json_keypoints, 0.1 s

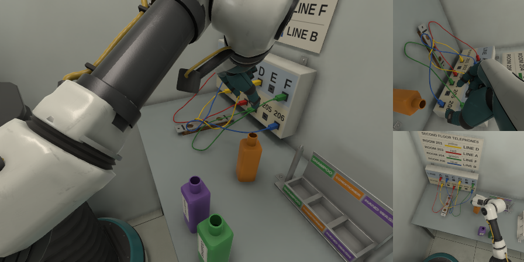R 514 -412 252, 51 -14 -85, 27 96 0, 29, tips 15 16 124, 15 78 125, 6 43 74, -10 40 66, -21 39 59. Base. Camera 196 -625 442, 52 61 -60, 75 -66 -2
{"arm": {"points": [452.7, -394.3, 353.7, 507.3, -435.3, 251.9, 520.7, -387.8, 252.0], "thumb": [14.8, 16.3, 124.2], "index": [14.6, 77.7, 125.4], "middle": [6.4, 43.5, 74.3], "ring": [-9.8, 40.4, 66.1], "little": [-21.4, 38.7, 59.3]}, "base": [0.0, 0.0, 0.000]}

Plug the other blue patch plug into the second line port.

{"done": true}
